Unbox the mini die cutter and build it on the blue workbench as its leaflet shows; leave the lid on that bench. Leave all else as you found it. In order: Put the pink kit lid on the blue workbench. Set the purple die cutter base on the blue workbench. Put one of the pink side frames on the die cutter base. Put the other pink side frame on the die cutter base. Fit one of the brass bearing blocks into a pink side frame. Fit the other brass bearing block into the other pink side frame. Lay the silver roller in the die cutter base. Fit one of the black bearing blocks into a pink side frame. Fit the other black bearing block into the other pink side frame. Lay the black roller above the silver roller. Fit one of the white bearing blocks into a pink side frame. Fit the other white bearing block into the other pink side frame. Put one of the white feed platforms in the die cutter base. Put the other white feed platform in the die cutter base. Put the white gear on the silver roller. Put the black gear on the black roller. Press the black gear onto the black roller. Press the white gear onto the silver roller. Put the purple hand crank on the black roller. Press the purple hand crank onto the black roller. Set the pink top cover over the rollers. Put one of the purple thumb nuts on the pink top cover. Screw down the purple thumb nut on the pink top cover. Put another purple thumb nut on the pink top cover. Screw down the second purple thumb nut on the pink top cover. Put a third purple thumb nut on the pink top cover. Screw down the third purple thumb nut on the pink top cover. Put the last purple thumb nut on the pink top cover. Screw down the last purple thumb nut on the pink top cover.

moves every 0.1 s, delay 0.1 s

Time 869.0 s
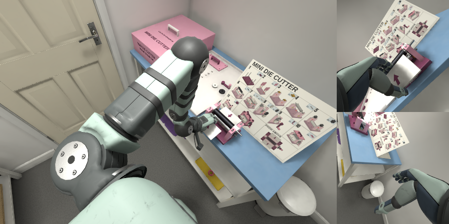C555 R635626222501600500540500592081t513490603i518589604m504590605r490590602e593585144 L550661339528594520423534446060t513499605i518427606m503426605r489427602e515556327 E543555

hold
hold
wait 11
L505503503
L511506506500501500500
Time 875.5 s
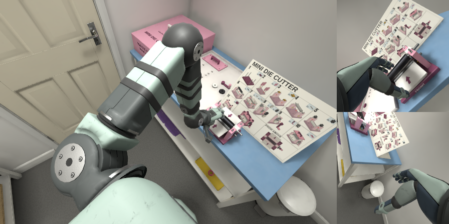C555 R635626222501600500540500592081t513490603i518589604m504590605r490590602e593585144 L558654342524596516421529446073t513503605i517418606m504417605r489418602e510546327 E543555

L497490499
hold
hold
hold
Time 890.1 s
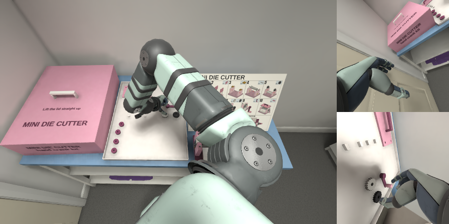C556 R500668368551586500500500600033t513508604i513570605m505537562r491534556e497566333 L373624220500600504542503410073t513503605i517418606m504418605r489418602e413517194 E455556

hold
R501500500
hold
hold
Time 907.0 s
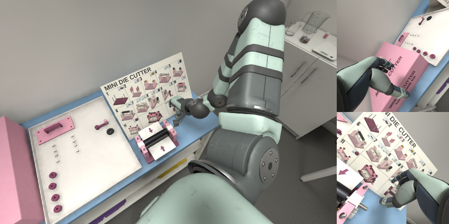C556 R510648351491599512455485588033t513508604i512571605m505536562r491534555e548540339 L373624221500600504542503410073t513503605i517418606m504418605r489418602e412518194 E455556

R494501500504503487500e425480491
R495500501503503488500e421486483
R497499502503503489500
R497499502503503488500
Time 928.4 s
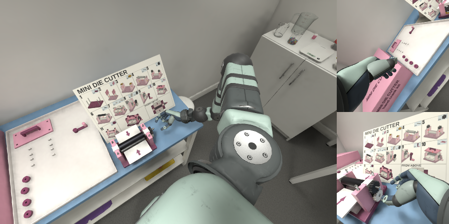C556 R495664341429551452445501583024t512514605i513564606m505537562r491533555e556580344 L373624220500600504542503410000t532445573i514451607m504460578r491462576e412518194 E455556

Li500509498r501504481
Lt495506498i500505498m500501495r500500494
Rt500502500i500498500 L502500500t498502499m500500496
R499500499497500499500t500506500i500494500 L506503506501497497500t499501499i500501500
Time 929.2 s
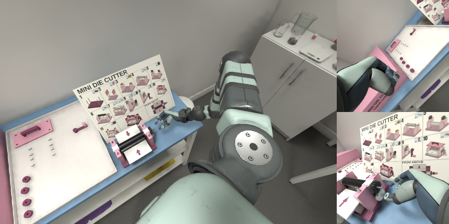C556 R493665340431548446445515582010t512524605i513556606m506537562r491533555e554578345 L380628230513599507554499416000t519463567i515460604m505464563r491466556e411519199 E455556

R497501498493500497500t500502499i500495499 L524515531502487487500
R499500498496500499500t501507498i501491498m500500498r500501498 L525515531503487487500
Rt500499500i500499500m499500500r500500501 L525515530503487487500
R500499499500500500500t500502499i500497499r501500500 L525516530503487487500
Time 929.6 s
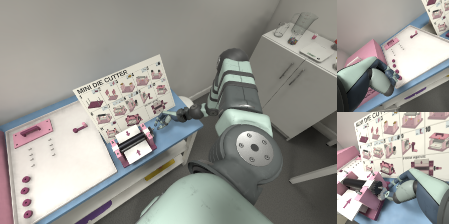C556 R492665339432546442446522581003t513528603i513548605m505537561r491534554e553577345 L391635243530594514568489428000t518463567i515460604m505464563r491466556e409522207 E455556

Rt500498501i500504501m500500501r500500501 L524516530503487487500
Rt500500501i500503501 L524516530502487487500
L525516530502486487500
L525516530503486487500
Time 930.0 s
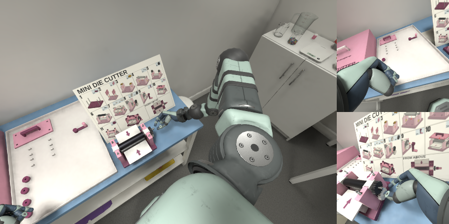C556 R492665340432546442446522581006t513526605i513552606m505537562r491534555e553577345 L403642257544586525578477442000t518463567i515460604m505464563r491466556e407528218 E455556

L525516530503487487500
L524516530503487487500
L524516530503487487500
L525516530502487487500e504520529
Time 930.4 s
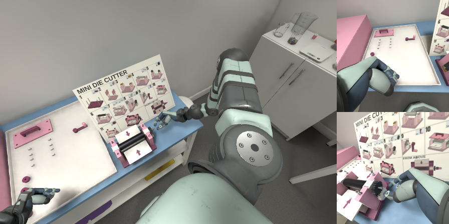C556 R492665339432546442446522581006t513526605i513552606m505537562r491534555e553577345 L413649271554576537582463457000t518463567i515460604m505464563r491466556e406536228 E455556

L525517530502487487500e506521529
L525517530503486487500
L525516529503486487500
L525516529502487487500
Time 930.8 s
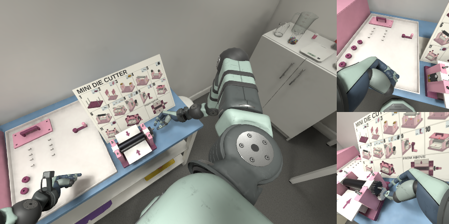C556 R492665339432546442446522581006t513526605i513552606m505537562r491534555e553576345 L425655285559563551581448472000t518463567i515460604m505464563r491466556e408545239 E455556

L526516529502487487500
L525516529503487488500
L524515527503488488500
L519512521502490490500
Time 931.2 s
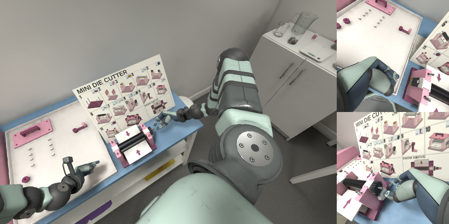C556 R492665339432546442446522581006t513526605i513552606m505537562r491534555e553576345 L436662298559550564573434484000t518463567i515460604m505464563r491466556e411556247 E455556

L513508514501493493500
L506503506
hold
hold
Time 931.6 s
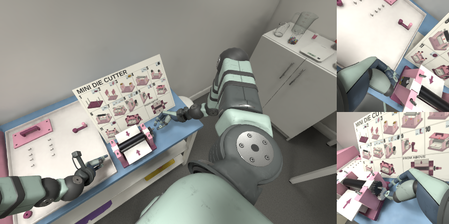C556 R492665339432546442446522581006t513526605i513552606m505537562r491534555e553576345 L439664302557546568570429488000t518463567i515460604m505464563r491466556e412559249 E455556

L500500499
L500500499
R498499497 L503499501
R493499493500500499500 L506499504500499499500
R490499491 L509499507501499498500
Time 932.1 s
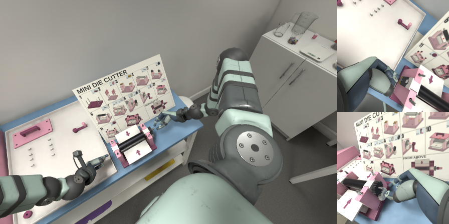C556 R490665338433546442446523581006t513526605i513552606m505537562r491534555e552576345 L440664303557545568570429489000t518463567i515460604m505464563r491466556e412559250 E455556

R489499491500500499500 L510499507
R491499492 L508499505500501499500
hold
hold
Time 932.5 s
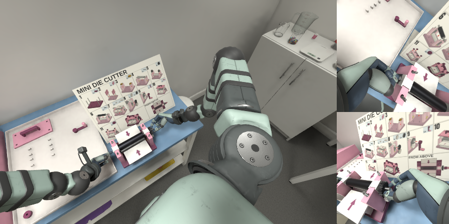C556 R487665336433547442446523581006t513526605i513552606m505537562r491534555e549576345 L444664306559544568568428488000t518463567i515460604m505464563r491466556e414560251 E455556

hold
hold
Ri499501499
L499499498
hold
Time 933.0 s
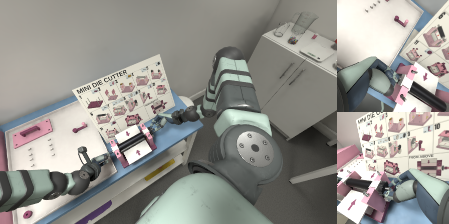C556 R487665336433546442446523581006t513526605i513552605m505537562r491534555e549576345 L443664306559544568568428488000t518463567i515460604m505464563r491466556e414560251 E455556

L499499498
hold
Ri500500501
hold
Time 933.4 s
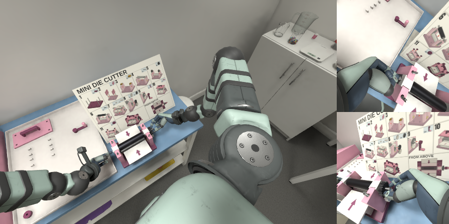C556 R487665336433546442446523581006t513526605i513553605m505537562r491534555e549576345 L443664306558544568568428488000t518463567i515460604m505464563r491466556e414560251 E455556

R499499497 L501500499
R496499496 L503500501
R494499494 L505499502
R492499492i500499499 L506499502
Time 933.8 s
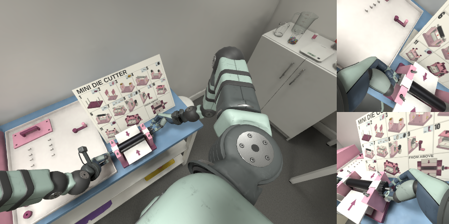C556 R486665335433547443447523581006t512526605i513553606m505537562r491534555e548576345 L443664306558545568569428488000t518463567i514460605m505464563r491466556e414560251 E455556

R490499491 L507499503
R488499490t501499500 L509500505
R486499489 L511500506
R486499488t504500500 L512499506
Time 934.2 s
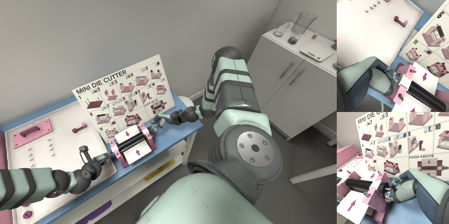C556 R485665336433548444448523582007t510525604i513552604m505537562r491534555e548576345 L443664307557546568570429489000t518463567i514459605m505464563r491466556e414560252 E455556

R485499487t503504499 L513499507i500501500
R484499486t503509498i501496499m500500498r500500499 L514500507
Rt503513497i501492498m500500497r500500497
L514500508i501503499
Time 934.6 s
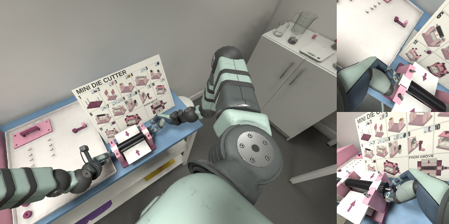C556 R485665336432548444448523582006t510526604i513553604m505537561r491534554e547575346 L443664307557546568570429490000t518463567i514458605m505464563r491466556e414560252 E455556

Rt504512497m500500497
Rr500500498
hold
R486499488m500500497r500500498 L512500506i500504499
R490499490 L508500504
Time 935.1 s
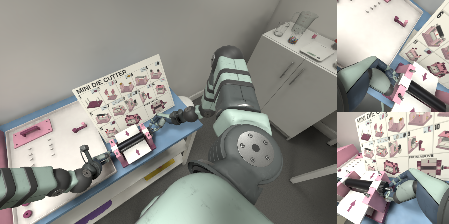C556 R485665336433548444448523582006t510526604i513553604m506537557r491534551e547575346 L443664307557546568570429490000t518463567i514458605m505464563r491466556e414560252 E455556

R493499493r500500498 L505500502
R497498496m500500498r500501498 L502500499i501504499
R503498499m500500498r500501498 L498500496
R510499503r500501498 L492503492
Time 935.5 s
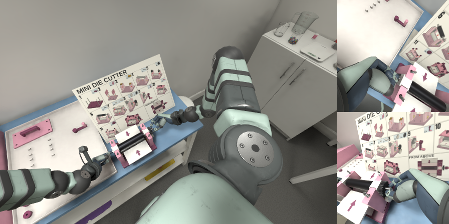C556 R487665335433547442447524581000t512531603i514548604m506537554r491535549e549576345 L444664306558544568568428488000t518463567i515461604m505464563r491466556e414560251 E455556

R513503507500500500500m500501498 L490509492i500501500
R511510506t501505499i500497499r500501499 L495516495i499498501
R506517504t500501500i500499500m500501500 L501518499
R500520500t500492502i499506502m500499506r500499505 L505516503
